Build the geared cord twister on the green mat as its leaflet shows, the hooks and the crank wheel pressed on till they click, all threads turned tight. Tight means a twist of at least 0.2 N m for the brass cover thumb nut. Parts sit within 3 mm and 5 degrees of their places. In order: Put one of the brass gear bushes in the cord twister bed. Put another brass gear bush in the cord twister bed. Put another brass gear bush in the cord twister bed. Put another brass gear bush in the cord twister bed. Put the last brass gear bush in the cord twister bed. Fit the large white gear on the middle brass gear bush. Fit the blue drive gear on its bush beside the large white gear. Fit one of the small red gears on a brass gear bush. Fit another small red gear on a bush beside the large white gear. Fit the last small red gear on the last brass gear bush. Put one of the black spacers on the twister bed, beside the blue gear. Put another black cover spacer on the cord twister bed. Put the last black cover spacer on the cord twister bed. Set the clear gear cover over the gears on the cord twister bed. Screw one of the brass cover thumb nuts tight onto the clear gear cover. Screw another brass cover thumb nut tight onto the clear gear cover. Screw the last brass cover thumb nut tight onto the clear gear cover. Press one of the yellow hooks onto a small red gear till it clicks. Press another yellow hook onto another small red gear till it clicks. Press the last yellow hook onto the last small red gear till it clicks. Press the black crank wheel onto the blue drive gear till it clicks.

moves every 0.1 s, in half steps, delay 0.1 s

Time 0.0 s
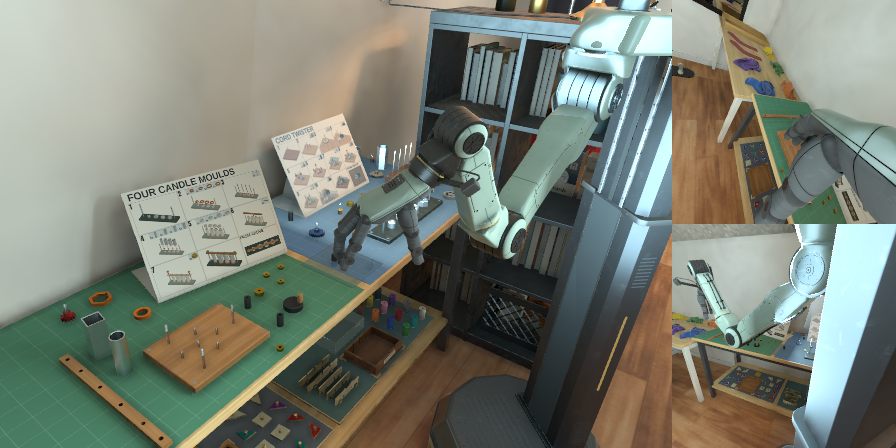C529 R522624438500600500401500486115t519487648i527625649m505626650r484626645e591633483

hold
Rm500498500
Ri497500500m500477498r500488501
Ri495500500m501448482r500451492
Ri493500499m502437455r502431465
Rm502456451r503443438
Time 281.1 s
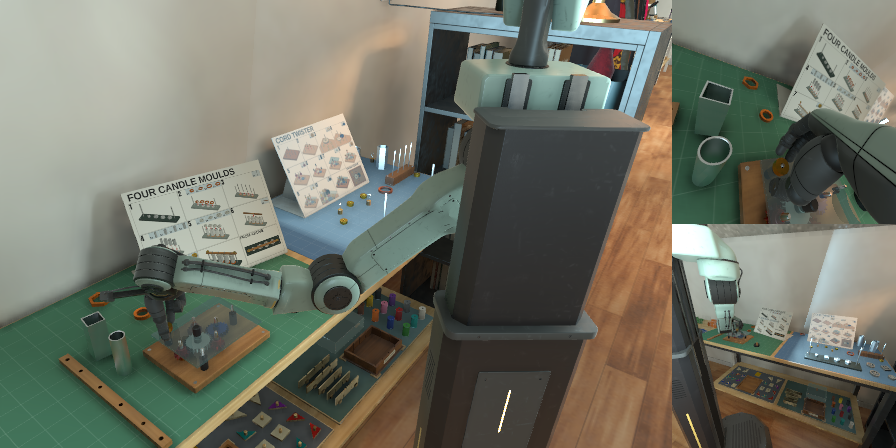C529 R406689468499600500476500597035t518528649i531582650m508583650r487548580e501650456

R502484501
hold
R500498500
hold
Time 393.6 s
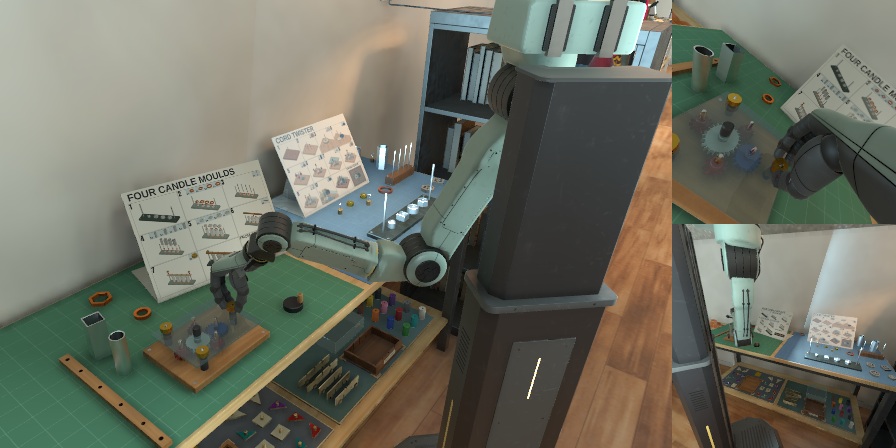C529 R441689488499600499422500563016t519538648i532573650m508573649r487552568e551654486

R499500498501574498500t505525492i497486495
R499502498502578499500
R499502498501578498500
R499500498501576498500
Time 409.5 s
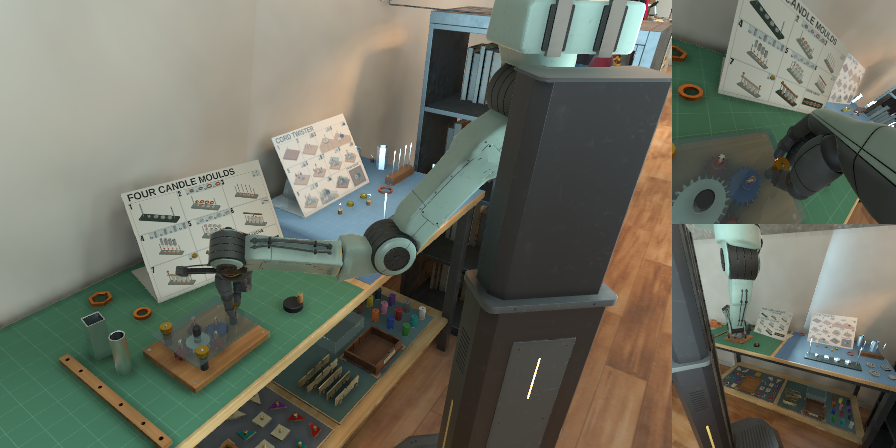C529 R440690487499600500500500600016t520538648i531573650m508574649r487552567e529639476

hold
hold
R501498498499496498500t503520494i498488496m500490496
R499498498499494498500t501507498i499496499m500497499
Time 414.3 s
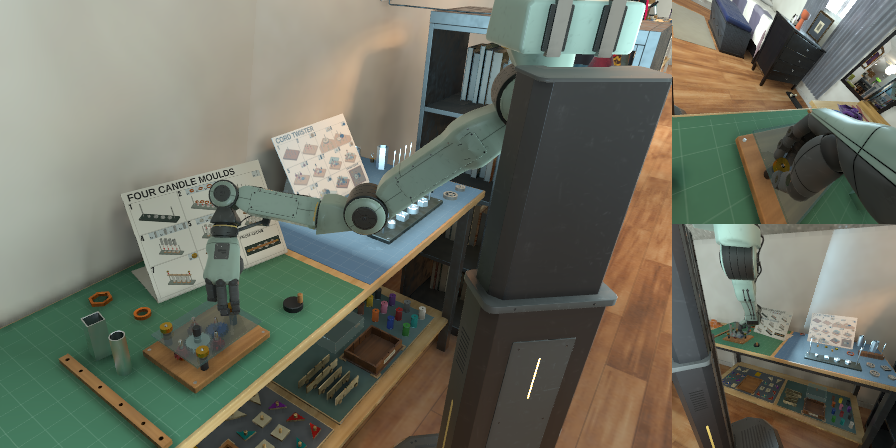C529 R441690488500600500496500400016t519537648i531572650m508574649r487549575e522633504

R501500498499572502500t506536485i496481493m500483493r500501497
R501498498499574502500i496482493r500501497
R501498498500574500500t505535485m500484493r500501497
R501500498500574500500t505532487i497483494m499485493r500501497
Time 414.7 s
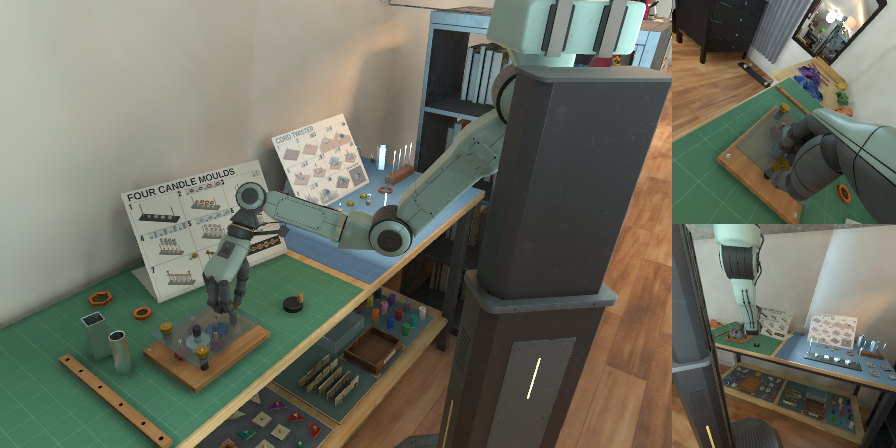C529 R441690488500600500445500417016t519537648i531572650m508573649r487550571e537645501

R501500496501572502500t505530489i497485495m499486494
R501498498502568501500t505528490m500487494r500502499
R501500498500566500500t505527491i497486495m500488495
R501500498502564501500t504524492i498487495m500488495
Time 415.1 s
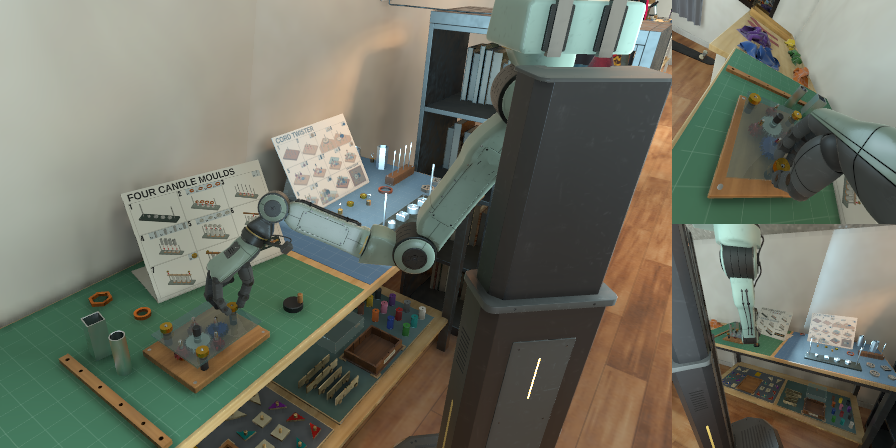C529 R441690487500600499409500458016t519538648i531572650m507574649r487551568e549653496

R501500498502564501500t504523492m500489495
R501500498502564501500t504521493i498488496m500490496
R501500498502562499500t504522493
R501500498502564499500t504524492i497487495m500488495
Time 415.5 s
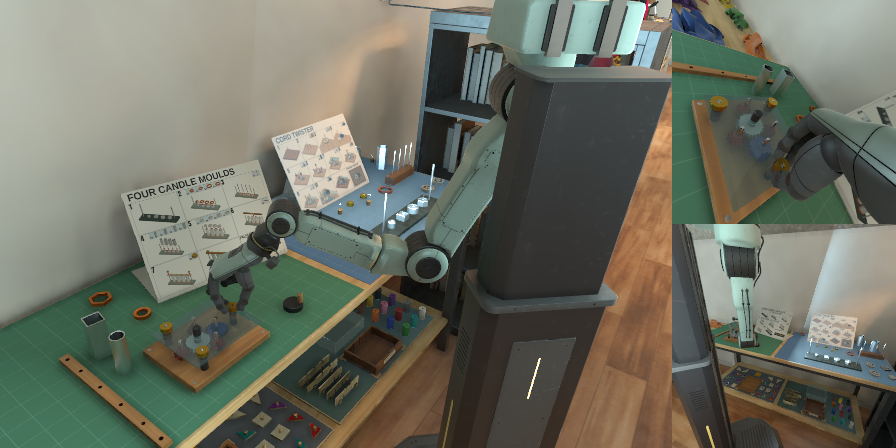C529 R441690487499600499400499507016t520538648i532572650m508574650r487552568e555655491

R501500496501564498500
R499500496501566498500
R499500496502570499500t503525491i497486495
R501500496502572499500
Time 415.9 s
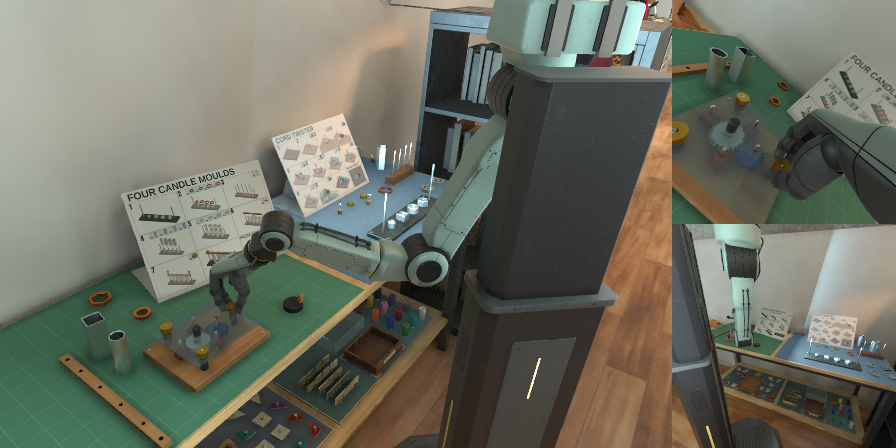C529 R441690487499600499416500555016t520538648i531572650m508574650r487552568e552654486

R499500496501574498500
R499500496501576496500t504526491m499487494
R499498496501576496500
R499498498501576498500
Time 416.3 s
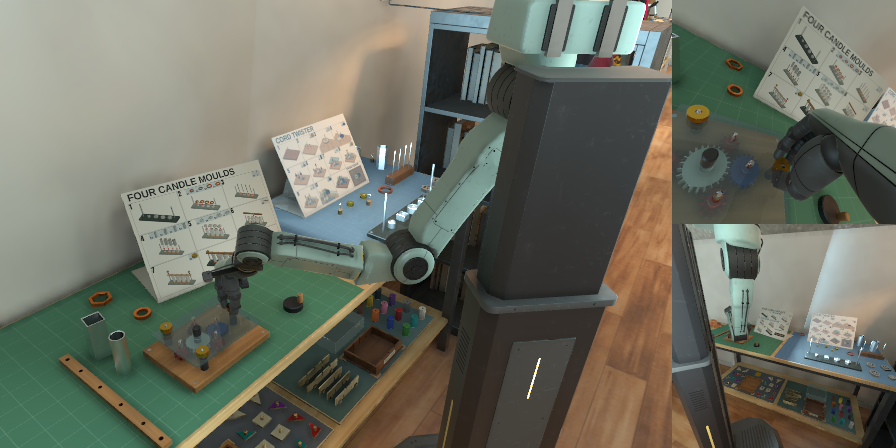C529 R440690487499600499459500591016t519538648i531572650m508574650r487552568e540647480

R501498498501574498500
R501498498501554496500
R501498498499524496500t504526490i497485494
hold
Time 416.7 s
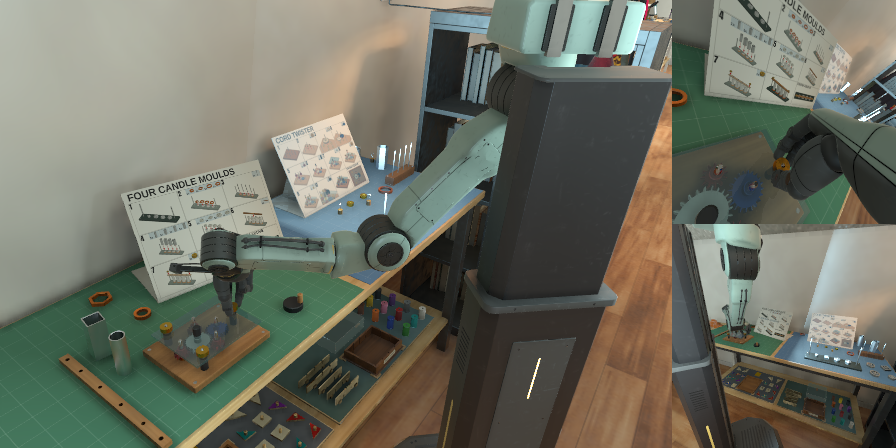C529 R440690487499600500510500600015t520538648i531572650m507574649r487552568e526636476

R501498496501500498500
Rm500486494
hold
R501498498498498499500t502513496i498492497m500493497
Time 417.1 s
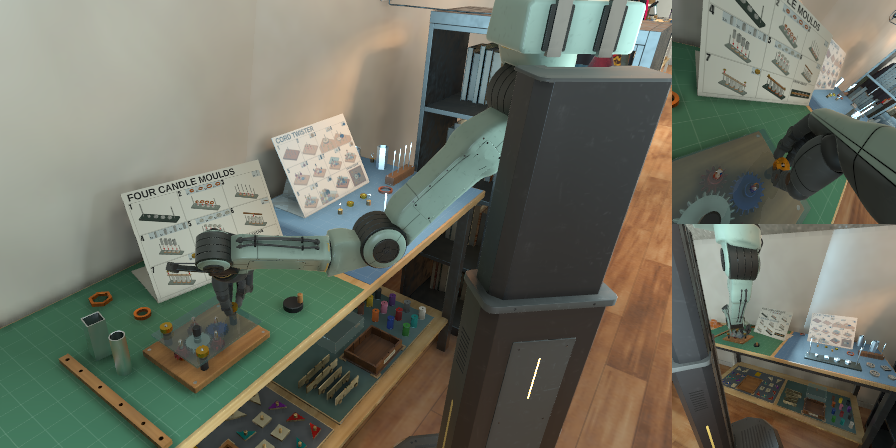C529 R440690487499600501513500599015t520539648i532573650m507574650r487552568e525635475

R501498498498496499500t500499500i500499500m500499500
R501498498501494498500i500501500m500501500
R501498498501494498500
R501500498500476500500t500500499i500500499m500501500
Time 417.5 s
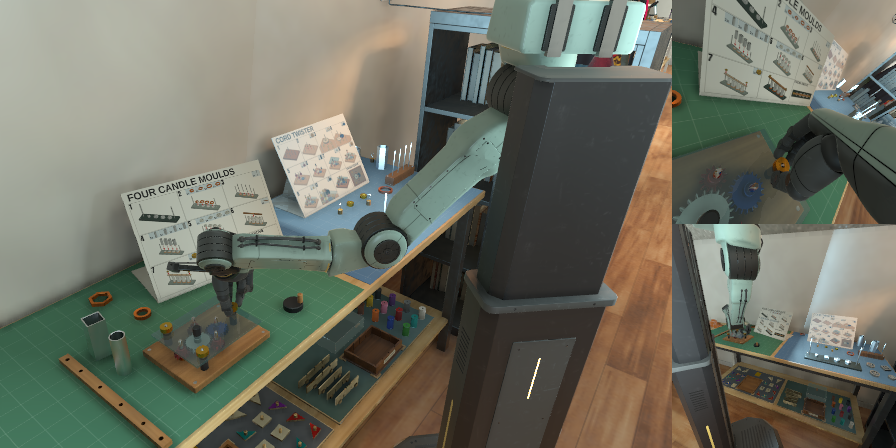C529 R440690487500600500510500599019t520537648i532574650m507576650r487552568e525636476

R502500501500446500500t500499500i500500499
R502500499500428500500t500496500i500503500m500502499
R502500501500424500500t500497500m500502499
R502502501500424500500t500499500m500502499
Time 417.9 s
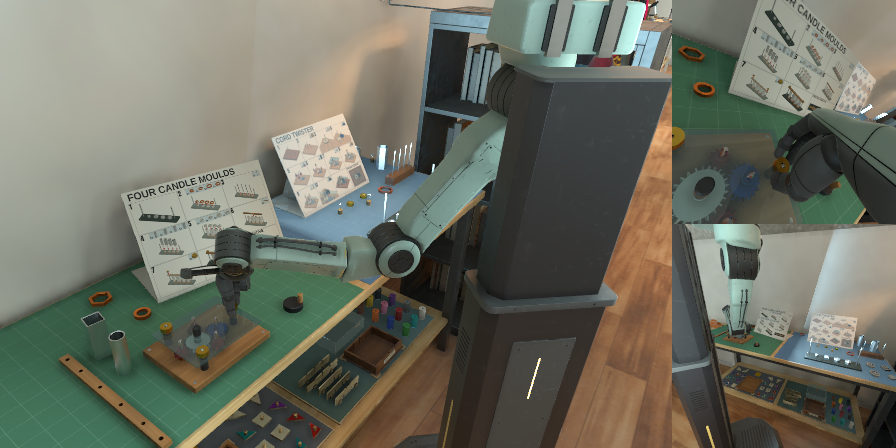C529 R440690487500600500475500597022t520535648i532576650m507578650r487552568e535644478

R502502501500424500500m500501500r500499502
R502502501499426502500t500500501i499501500m501500501r500498506
R504500501499430502500r500497508
R503500503500432500500r500498508
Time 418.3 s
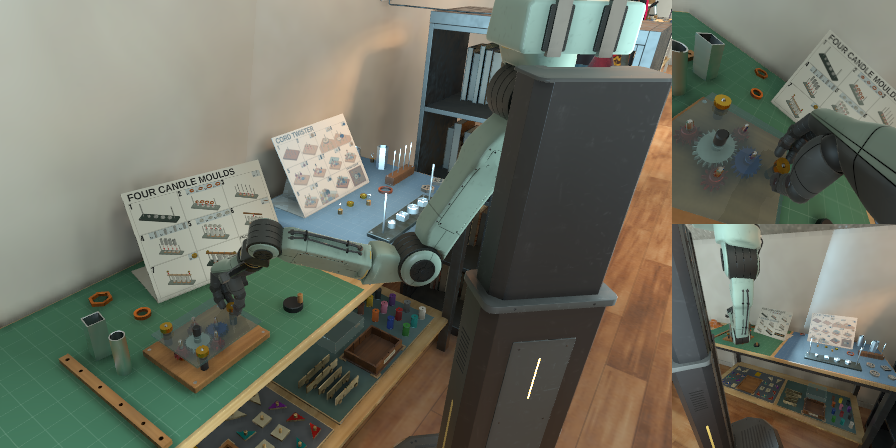C529 R441690487500600500425500567026t520534648i532578650m507580650r487551570e549652484

R501502502498434499500r500499505
R500504500498436499500r500500503
R499502502498438501500t500499500
R501502502498438501500r500500501
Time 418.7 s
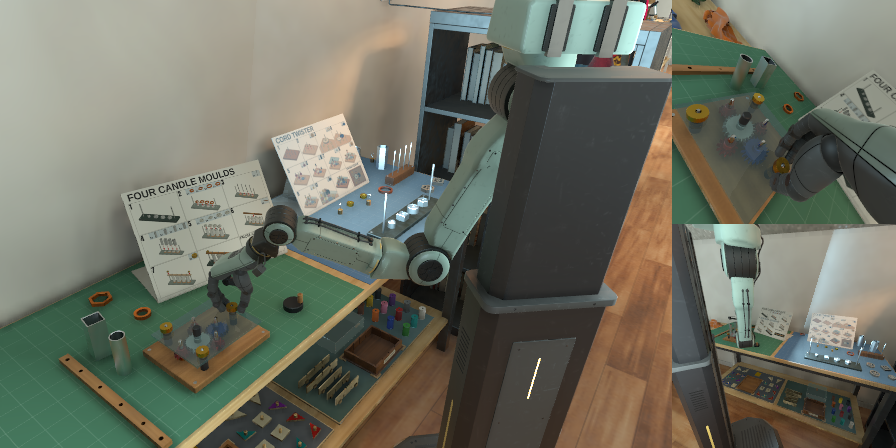C529 R441690487500600501402500521026t520534649i531579650m508579650r487549578e554655489

R501502502498438499500
R500500500498436499500
R500500500499434498500
R500502500499434498500
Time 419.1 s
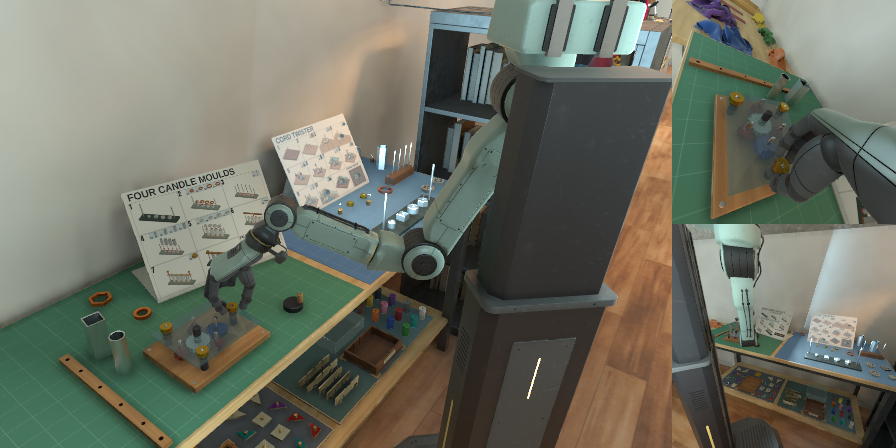C529 R441690487499600501404499473027t520533649i531579650m508579650r487549579e552654494

R499502502498432499500
R499502502499430498500
R499500502499426498500
R499500502499426498500
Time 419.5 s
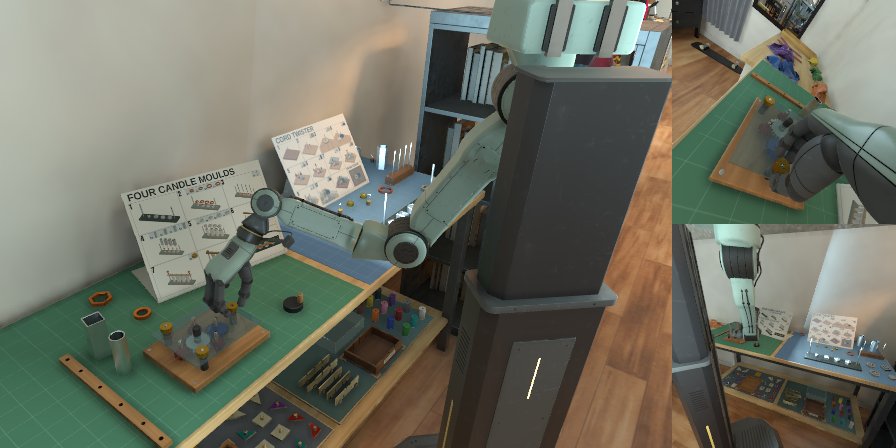C529 R441690487499600501431500428027t520533649i531579650m508579650r487549579e542649499

R499500502499428498500
R500498500499428498500
R502498501499432498500
R500498500499442498500
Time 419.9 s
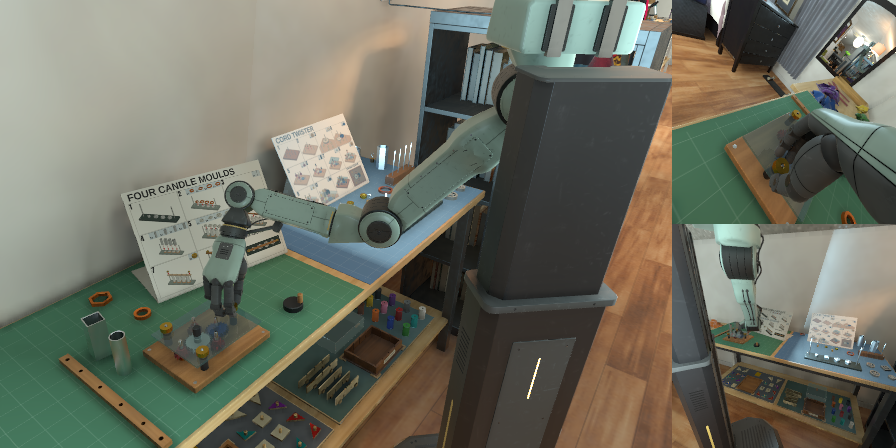C529 R441690488499600500480500402027t520533649i531579650m508579650r487549579e527637503

R500498500501448498500
R500498500501450498500
R500498500501462498500
R500498500500482500500
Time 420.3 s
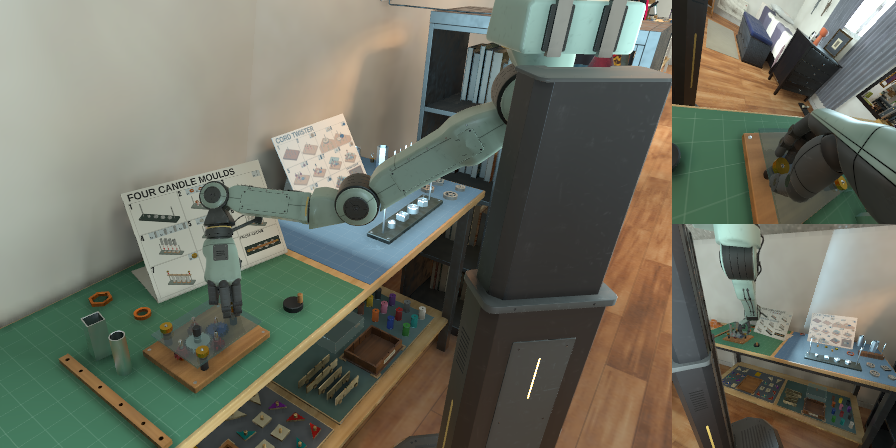C529 R441690488500600500523500403027t520533649i531579650m508579650r487549579e513623504

hold
hold
hold
R500500500502502501500t500503500i500498500m500497500
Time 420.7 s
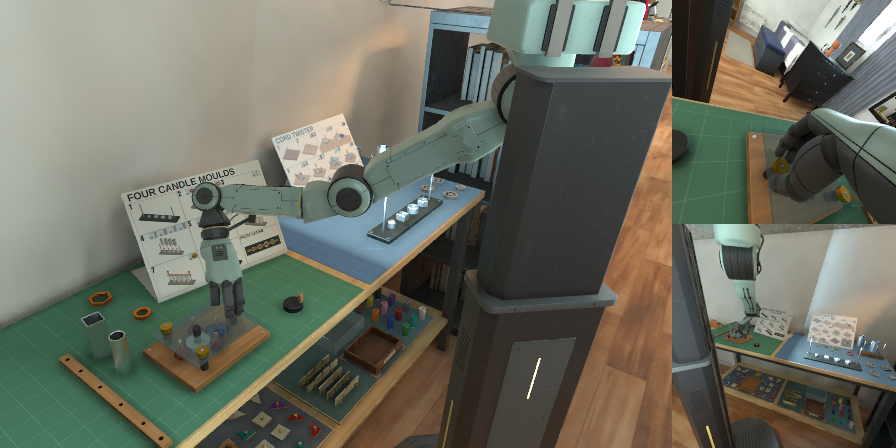C529 R441690488500600500531500405027t520533649i531579650m508579650r487549579e510620503

R500500500500504500500t500505500i500495500m500494500
R500500500501506498500t500505500
R502500501500506500500t500501500m500498500
R502500499500506500500t501511497i499496499m500496498r500500499
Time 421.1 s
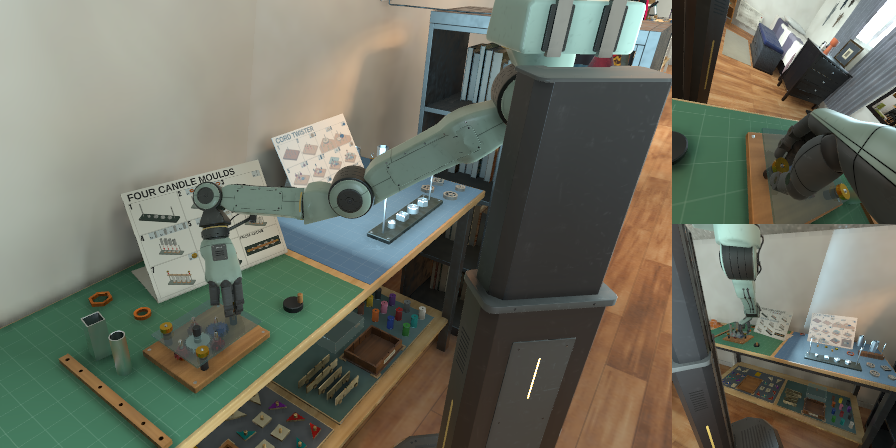C529 R441690488500600500528500404020t520535649i531575650m508575650r487549579e511620503

R500500500500510500500t502525491i498490496m500489494r500500497
R500500500500526500500t505537484i497484493m499483491r500500496
R502498499500544500500t505536485
R502498499500552500500t504536485i497483494m499483492r500500497
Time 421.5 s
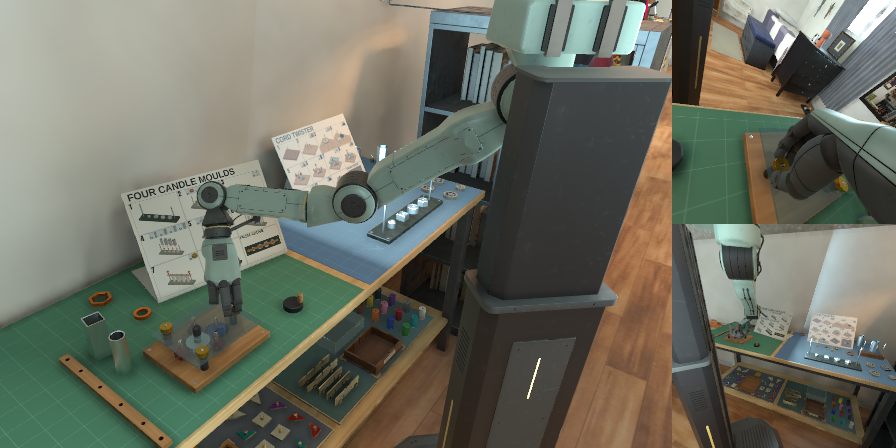C529 R441690488500600500517500401016t520538648i531573649m508574649r487549577e515625504

R503498497499558502500r500500497
R503498497499566502500r500500497
R503498497500572500500t504535485i498484494r500501497
R501498496500574500500t504534486m499484493r500501497
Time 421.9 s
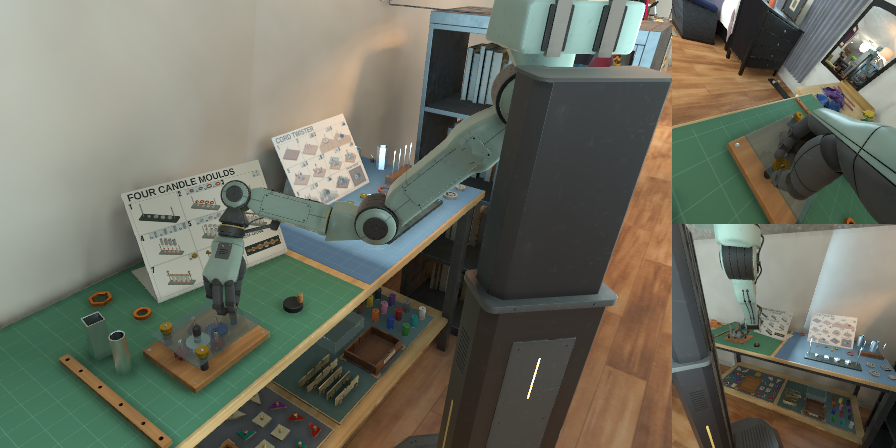C529 R441690488500600500472500404016t519538648i530573649m508574649r487549573e529639503

R501498496499574502500t504533487i498485495r500501497
R503498497499574502500t504532487i497487495m499485493r500501497
R501498496499572502500t505531488
R501498496502570501500t505529489m500485494r500502499
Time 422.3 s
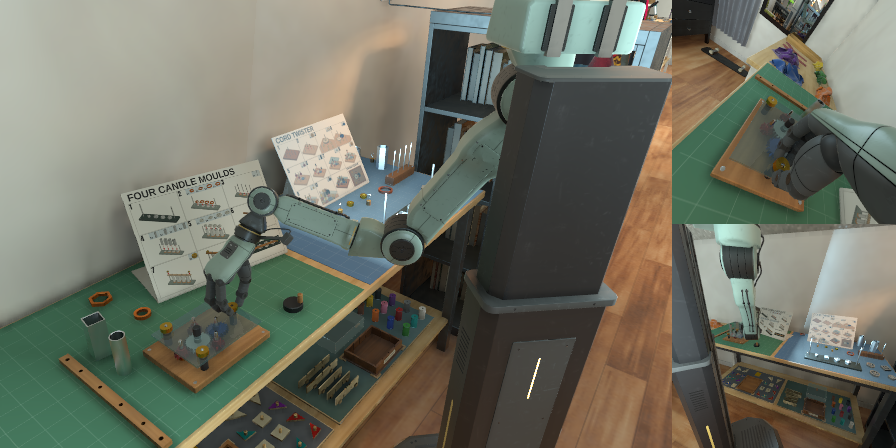C529 R441690488500600500425500434016t519538648i531573649m507574649r487550569e544650499

R501498496502568501500i498487496m500486494
R501498496499566502500
R501498496499564502500
R499498496502562501500t504528490
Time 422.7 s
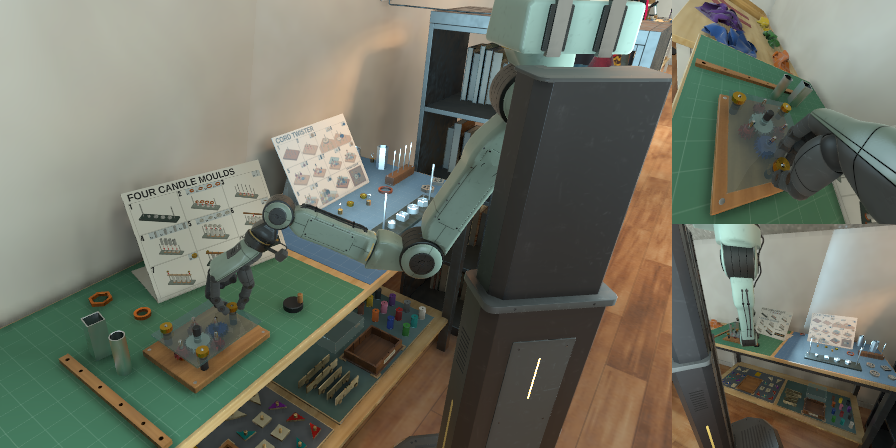C529 R441690488500600499402500481016t519538648i531573650m508574650r487552568e553654494

R499498496502564499500t504527490i498487495
R499498496502564499500
R499498496502564501500
R499498496502568501500
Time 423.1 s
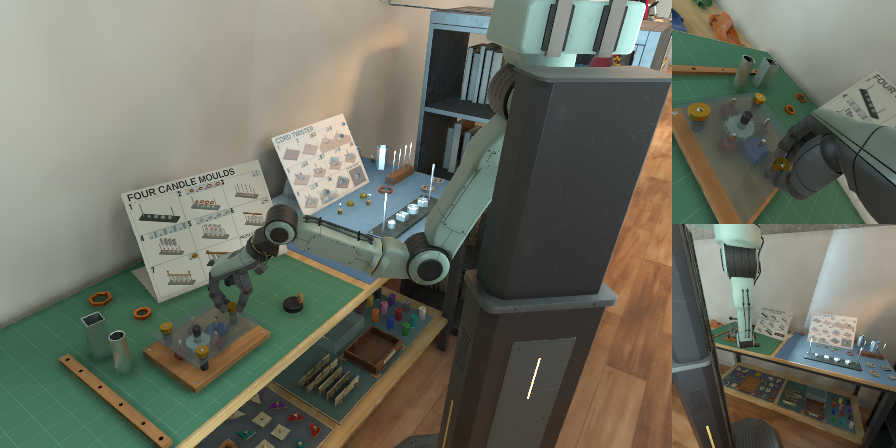C529 R441690487500600499405500530016t519538648i531573649m508574650r487552568e554655489

R499498496501570498500
R499498496501572498500t504529489i497486495
R499498496502574499500
R499498496502576499500
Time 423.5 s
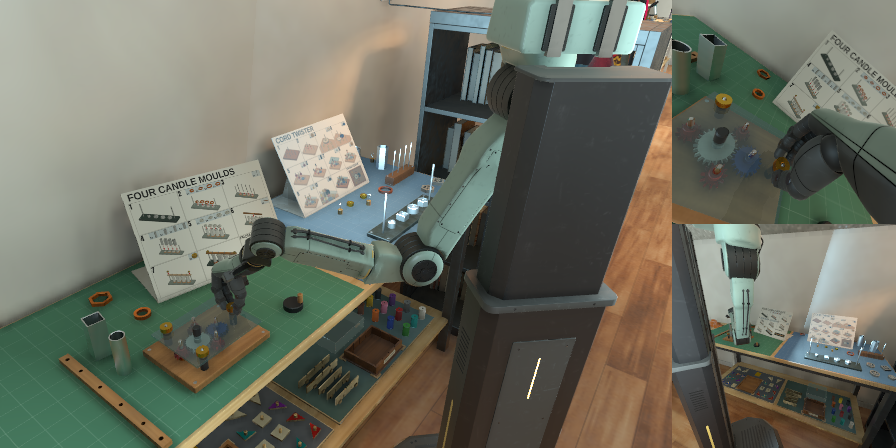C529 R441690487500600499433500575016t519539648i531574649m508574650r487552568e547652483

R499498498501576498500
R499498498501576498500
R499498498501576498500
R499498498501558498500
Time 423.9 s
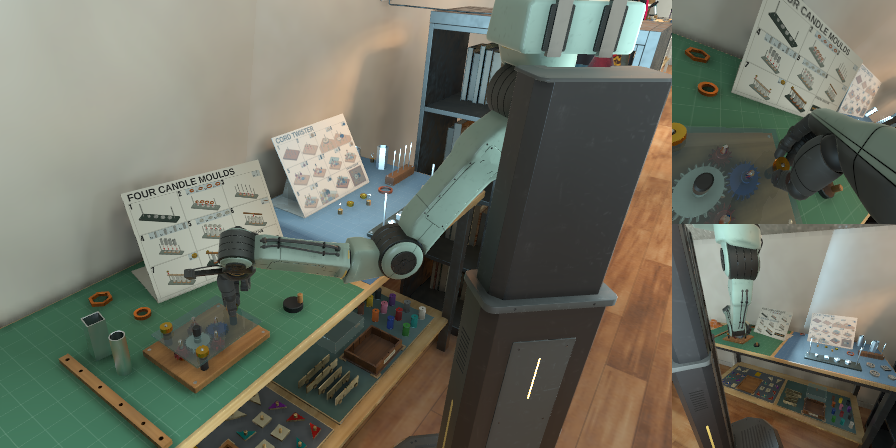C529 R441690487499600500486500599016t519539648i531574650m508574650r487552568e533642477

R499496498501526498500t504529489i498485495m499484493
hold
hold
Rt503522492i498489496m500488495
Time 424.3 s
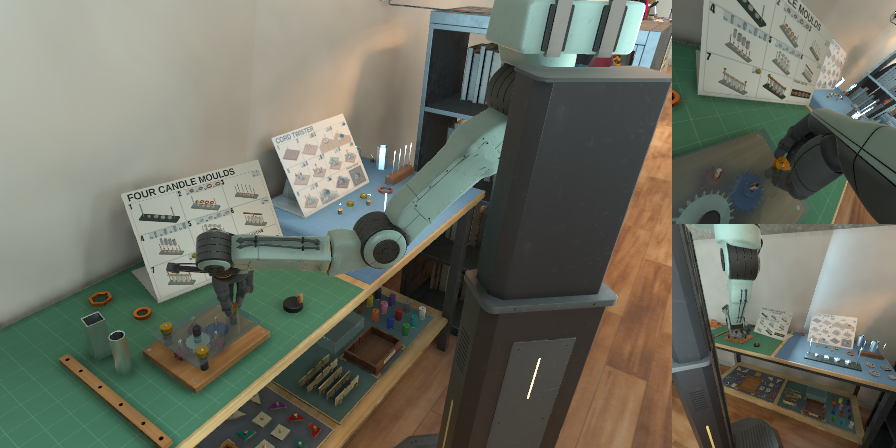C529 R440690487500600500512500599016t520539648i531574650m507574650r487552568e525635475

R499498498500496500500t501508498i499496499m500496499
R499498498500494500500t500499500i499500500m500501500
R501498498500488500500i500501500
R500498500500464500500t500499500
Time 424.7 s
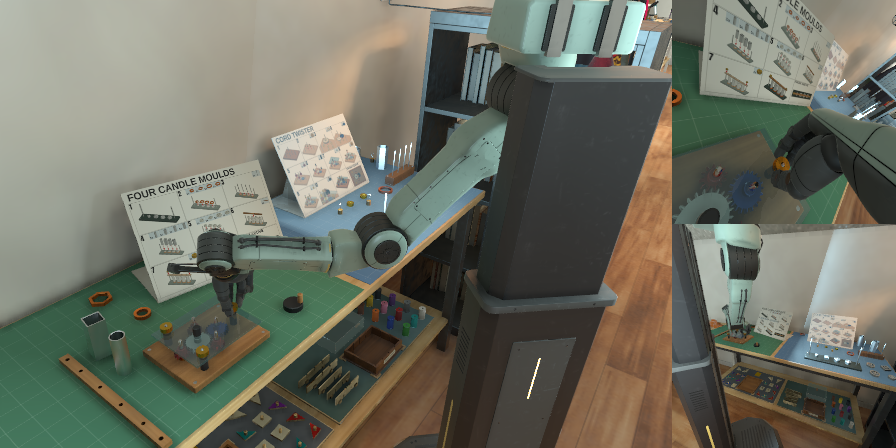C529 R440690487500600500510500600018t520538648i531575650m507575650r487552568e526636475

R500500500500438500500i500500499m500500499
R502500499500426500500t500497500i500502500m500502500
R502500501500424500500t499496500i500503500m500503500
R500500500500424500500m500503500
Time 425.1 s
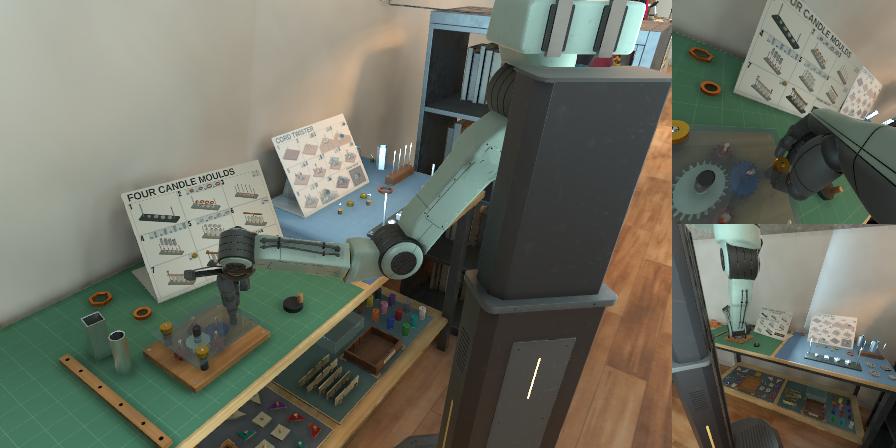C529 R441690487500600500469500595022t520536648i531577650m507577650r487552568e537645478

R502502501500424500500t500499500i500501500m500501500r500499502
R502502501499428502500m501500500r500498506
R502500501499432502500r500497508
R501500502498434501500r500498508
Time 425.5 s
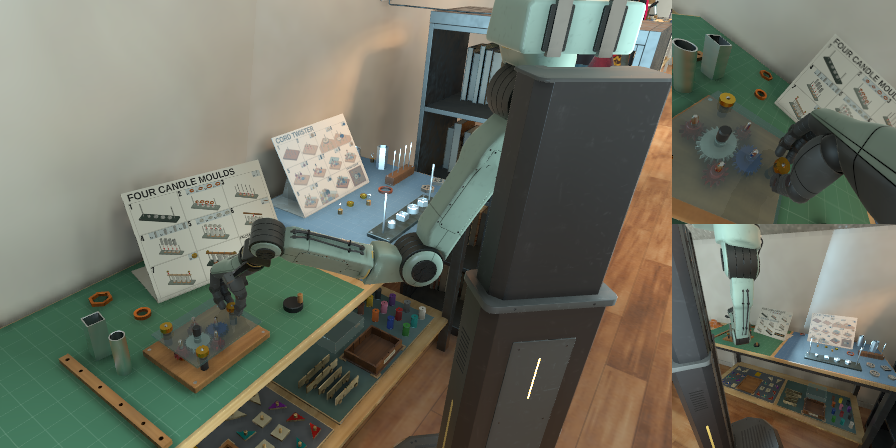C529 R441690487500600501422500563027t519533648i531579650m507580650r487551570e550653484

R501502502498436499500r500499505
R501502502500436500500r500500503
R499500502498436501500
R499500502498438499500r500500501
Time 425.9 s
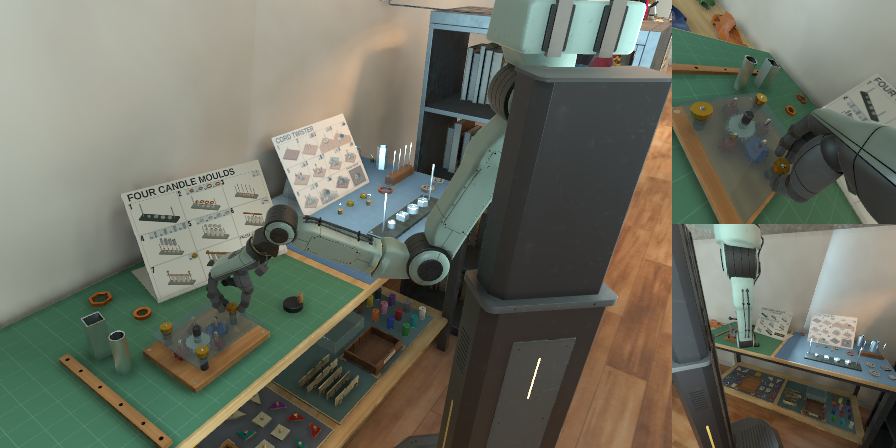C529 R441690487500600501401500516027t520533648i531579650m508579650r487549579e554655490

R501502502498438499500
R501502502498436499500
R499500502498434499500
R500500500499434498500
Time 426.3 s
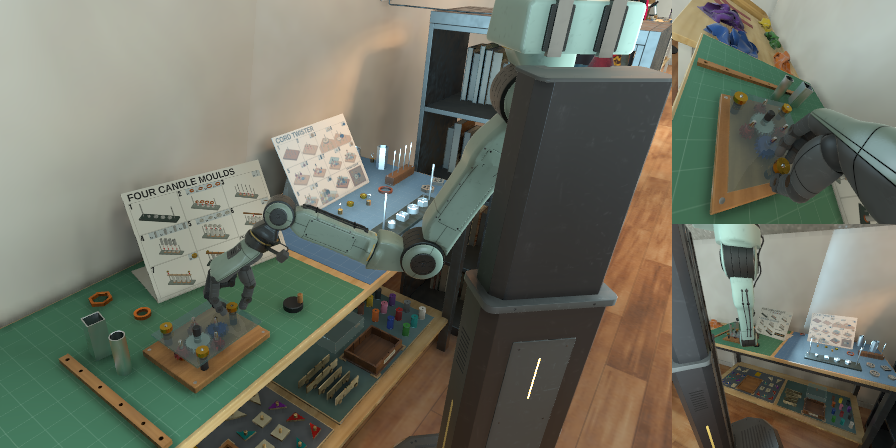C529 R441690487499600501405500468027t520533648i531579650m508579650r487549579e552654495

R500500500499432498500
R499500502499428498500
R499500504499426498500
R499500502499426498500
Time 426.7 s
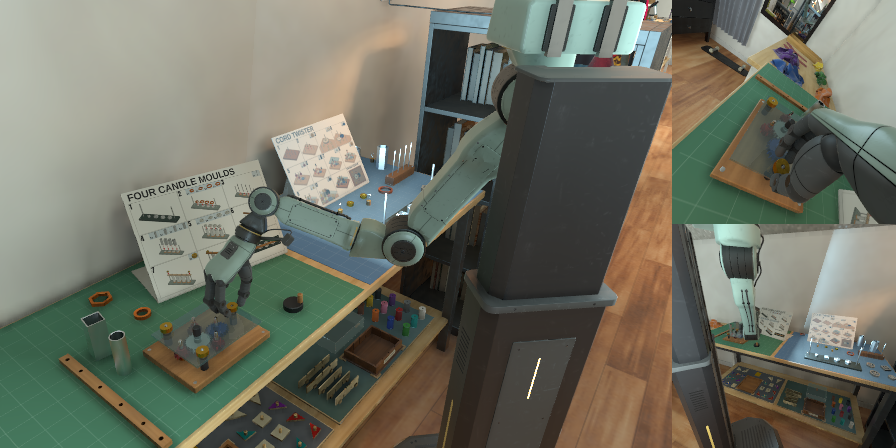C529 R441690487499600501435500424027t520533648i531579650m508579650r487549579e541648500

R499500502499428498500
R500500500499428498500
R500498500501436498500
R500498500501446498500
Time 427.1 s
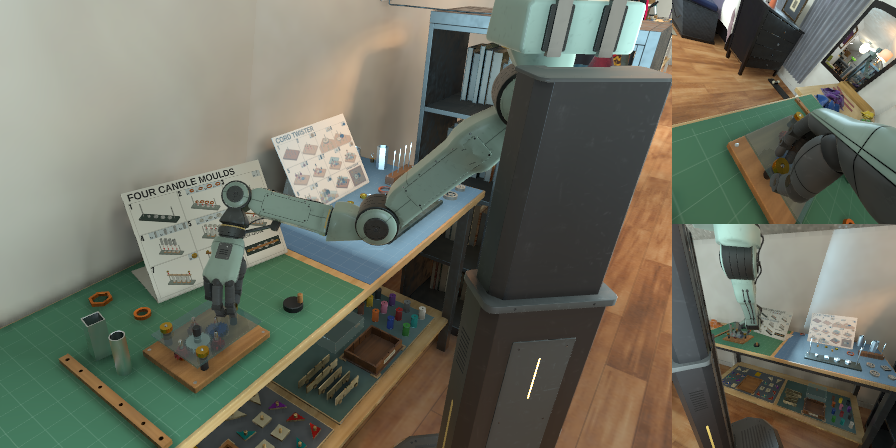C529 R441690488499600500486500401027t520533648i531579650m508579650r487549579e525636504

R500498500501450498500
R500498500501452498500
R500498500501470498500
R500498500500490500500
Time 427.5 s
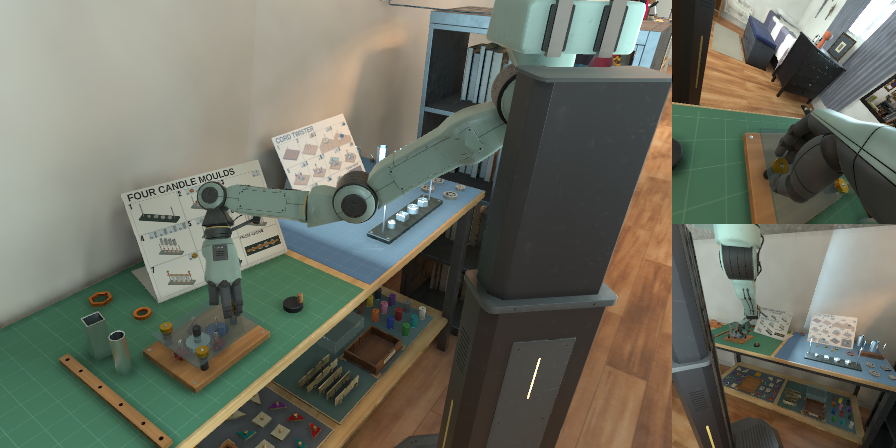C529 R441690488500600500527500404027t520533648i531579650m508579650r487549579e512622503

hold
hold
R502500501500502500500t500502500i500497500m500497500
R500500500500504500500t500504500i500495500m500495500
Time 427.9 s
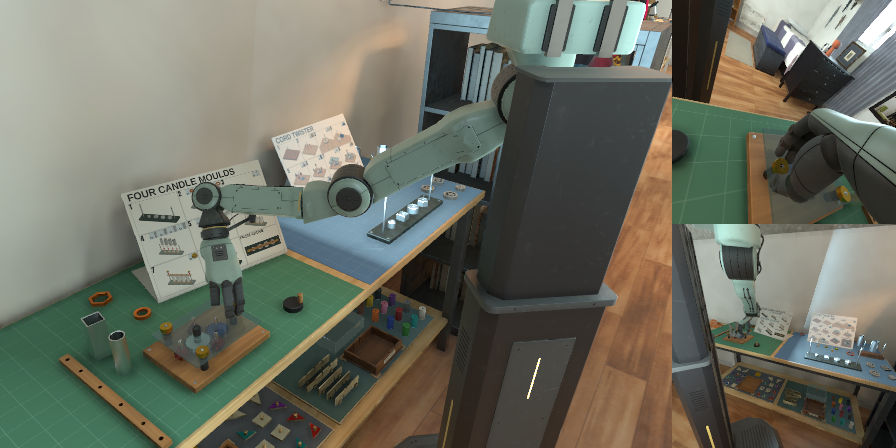C529 R441690488500600500531500405027t520533648i531579650m508579650r487549579e510620503

R500500500500506500500m500495500
R500500500500506500500t500499500i499495500m500495500
R502500501500506500500t501509498i499496499m500496498r500500499
R502500501500510500500t502524492i498490496m500490495r500500497
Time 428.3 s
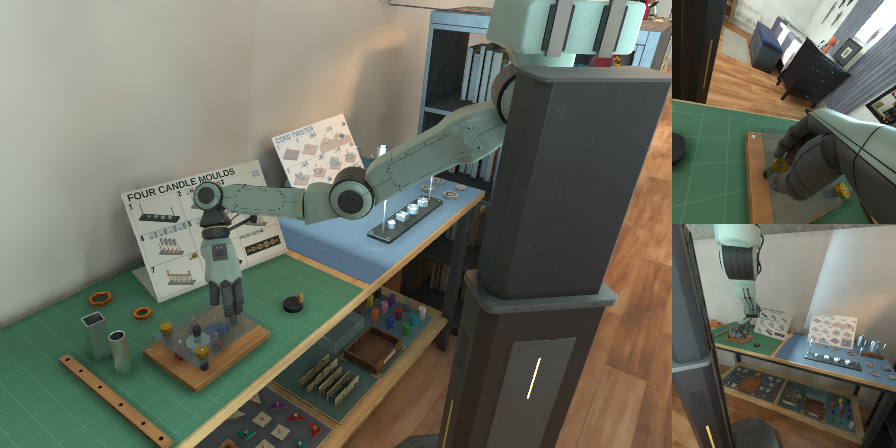C529 R441690488500600500527500404021t520534649i531575650m508575650r487549579e512621503

R500500500500526500500t504537485i497484494m499485492r500500496
R500500500500544500500t505537485i497484494m499484492
R502498501500554500500i497483494m499483492r500500497
R501498498500558500500r500500497
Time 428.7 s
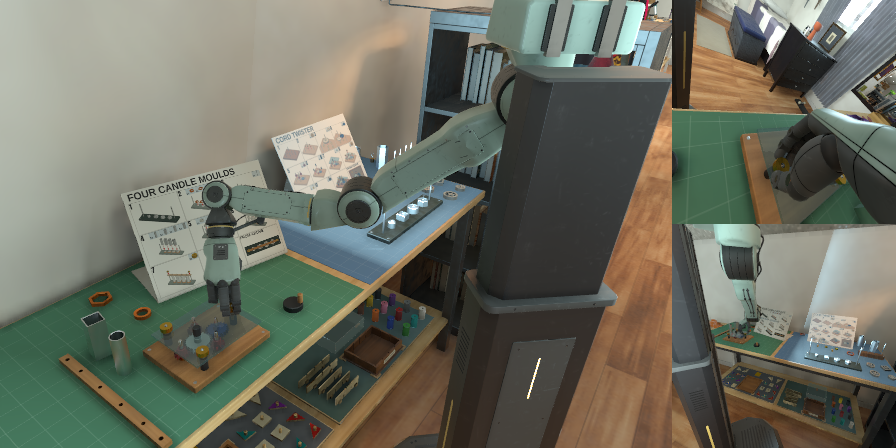C529 R441690488500600500508500400016t520538648i531573649m508574649r487549576e518629504

R501500496500564500500t504535485r500500497
R501500498499572502500r500501497
R501500498499574502500t504534486i498485494m500484493r500501497
R501500496499574502500t504533487m500485493r500501497
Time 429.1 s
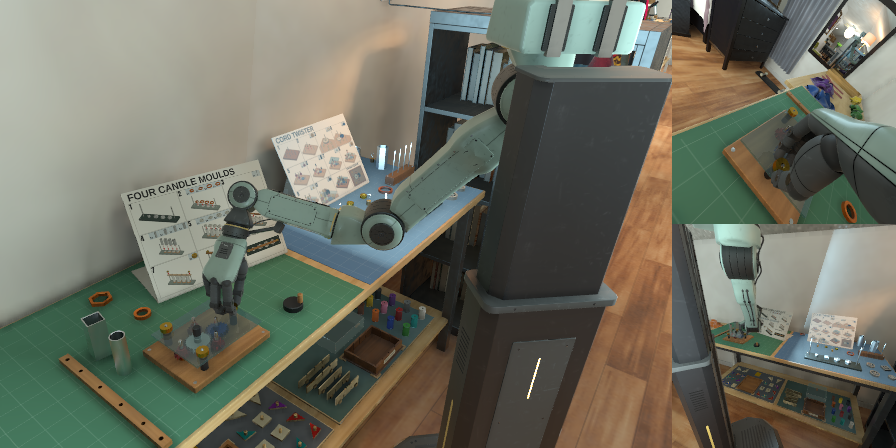C529 R441690488500600500459500409016t520538648i531573650m507573649r487549572e533642502

R501500496502574501500t504531488i497486495r500501497
R501500496502572501500t504530488i497487495m499485493
R501500496500568500500t505529489i497488495r499502498
R501498498500566500500i498488496m499486494
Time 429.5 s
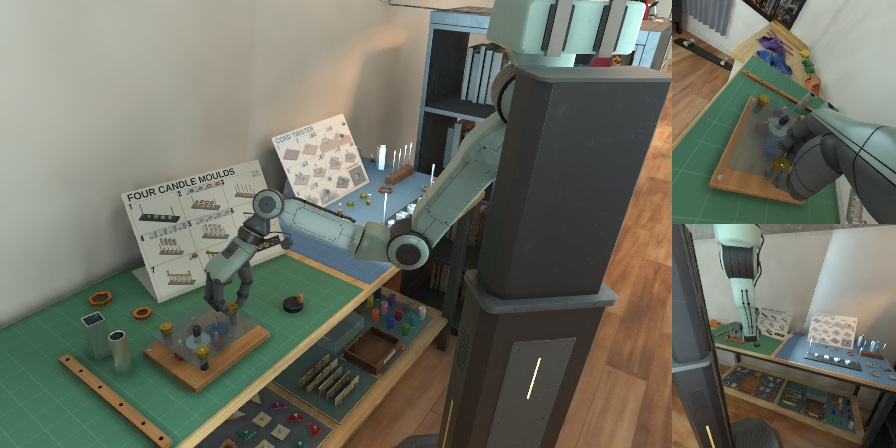C529 R441690488500600500416500446016t518538648i531572649m508574649r487551568e547651497

R501500498502564501500t505528490
R501500496502562501500
R501498496502562501500
R499500496502564501500
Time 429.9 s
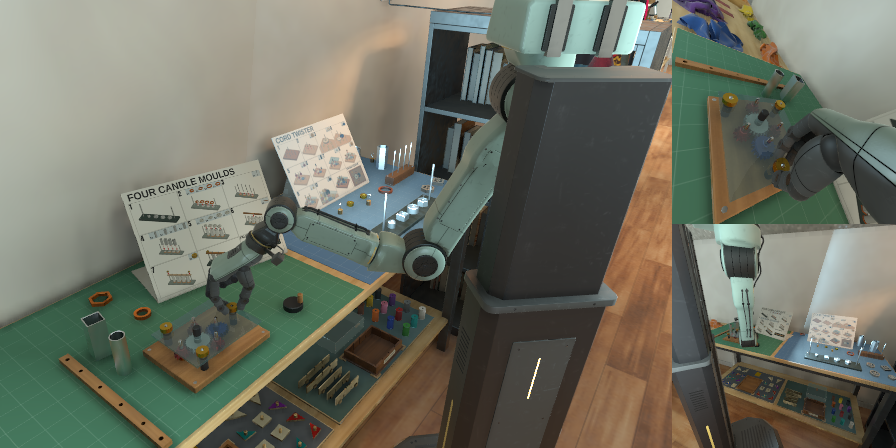C529 R441690487500600499400500493016t519538648i532573649m508574650r486552567e554655493

R499500496502564501500
R501498496502564499500
R499500496502566499500t505526490
R499500498501570498500
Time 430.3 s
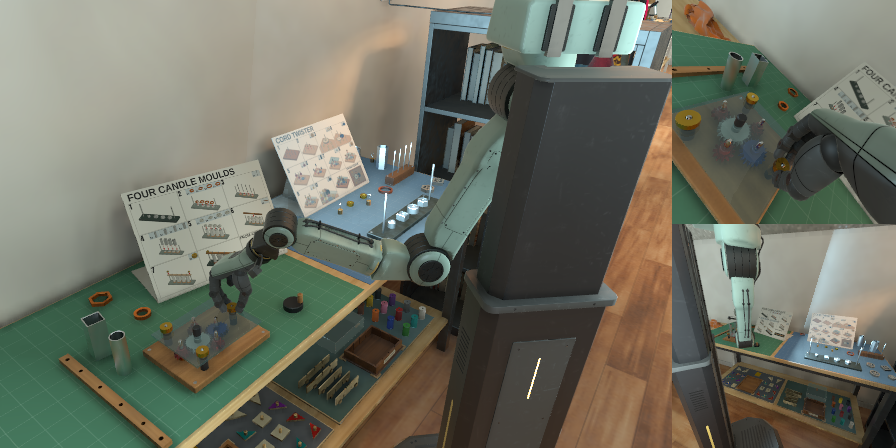C529 R441690487499600499409500542016t519539648i532573650m508575650r486552567e554655487

R499498498501572498500
R499500498502574499500t505527490i497487495m499485493
R499498498502576499500
R499498498501576496500
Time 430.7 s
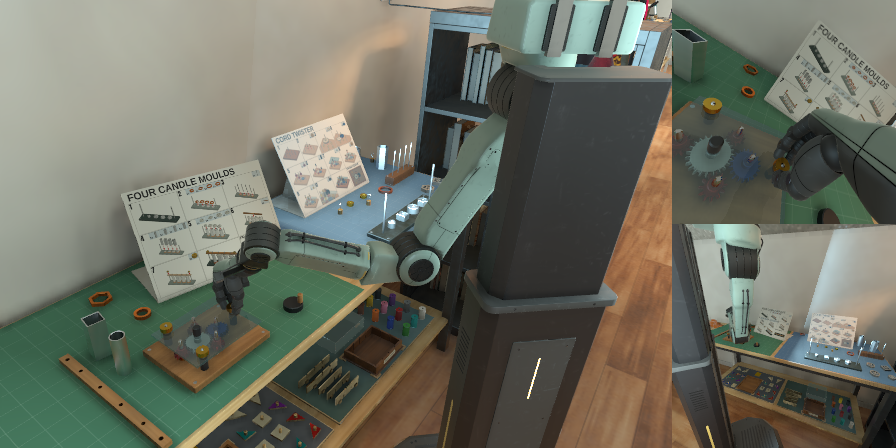C529 R441690487499600499445500583016t519538648i532573650m508575650r486552567e545650481

R499498498501576496500t505529489i497486495m500484493
R499498498501576498500
R499498498501558498500
hold
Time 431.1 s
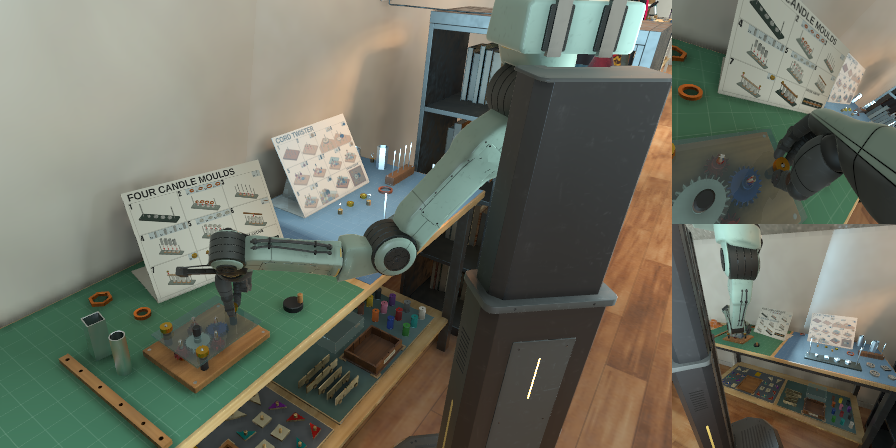C529 R440690487499600500501500600016t519539648i532573650m508575650r486552567e529639476

R501498498499506498500
hold
hold
R499498498501496498500t502515496i498493498m499492497
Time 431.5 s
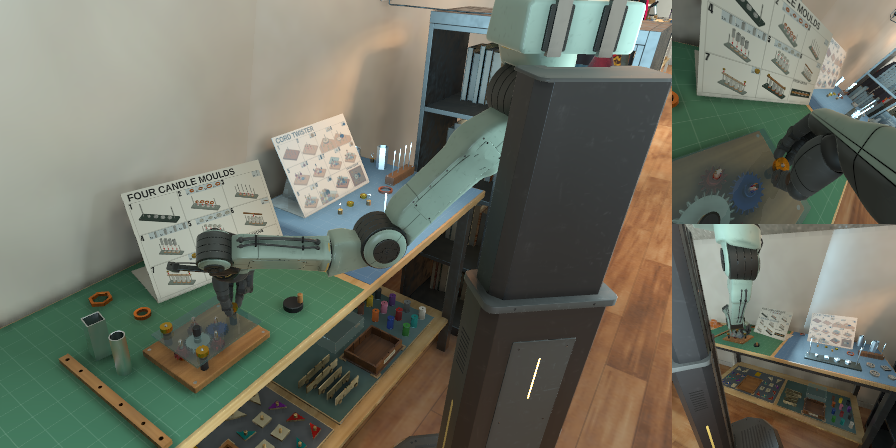C529 R440690487499600500513500599016t520538648i532573650m509574650r486552567e525635476

R499498498501494498500t499500500i500499500m500499500
R501498498500494500500t500499500i500501500m500501500
R501500498500488500500
R501500498500464500500t500500499i500500499m500500499
